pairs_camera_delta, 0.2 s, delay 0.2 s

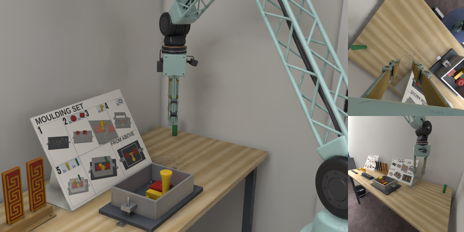R -5 1 1699, -2 96 29, 6 29 -95, 47. Base. Camera 702, 2 -95 -31

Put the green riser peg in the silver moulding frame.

position x=+4 y=-31 z=+100 rotation rx=+0.9 ry=+16.0 rz=+5.3 | base forward=+0 left=+0 turn_left=+0.0
